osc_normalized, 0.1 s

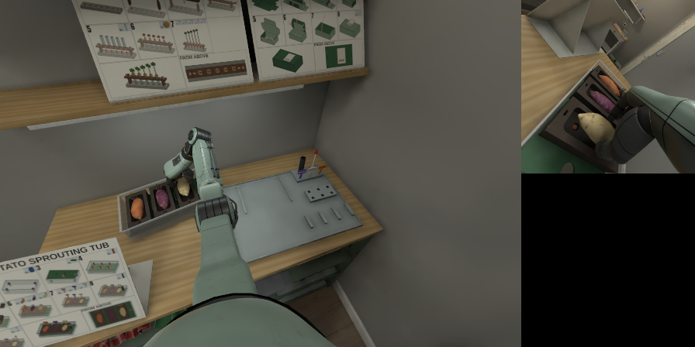R 783 156 126, 21 3 -98, -14 99 0, 26, tips 19 25 149, 19 87 150, 8 54 76, -13 52 68. Base. Camera 108 -22 798, 68 -19 -71, -27 -96 0

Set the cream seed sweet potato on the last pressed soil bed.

[-0.004, -0.003, -0.028, 0.000, 0.000, 0.000, 0.81, 0.000, 0.000, 0.000, 0.000, 0.000, 0.000, 0.000, 0.000, 0.000, 0.000, 0.000, 0.000, 0.000, 0.000, 0.000]
